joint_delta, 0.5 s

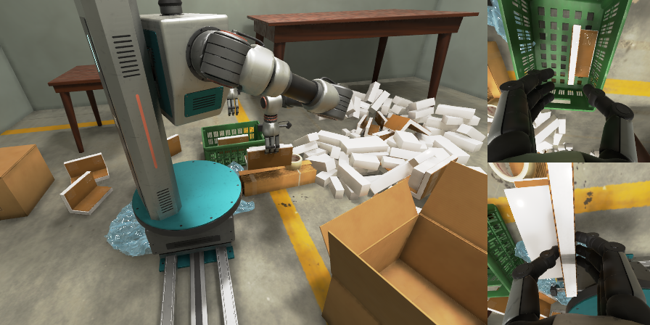R joints 65 14 -98 90 -115 77 15, 423 0 289, 1 0 -100, -41 -91 -1, 19, tips 0 -21 145, 23 17 146, 0 16 146, -23 16 147. L joints 46 65 -64 80 -105 73 81, 507 476 312, -1 0 -100, 38 92 -1, 45, tips 0 32 144, 23 -31 146, 0 -31 146, -23 -31 147. Torso joints 252. Base. Camera -242 -807 888, 45 71 -54, 83 -56 -3

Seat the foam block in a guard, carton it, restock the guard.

R557671524678546543598485t500523489i500489495m500489495r500486495 L499499500499499499500499t500500500i500500500m500500500r500500499 T501 B500500500
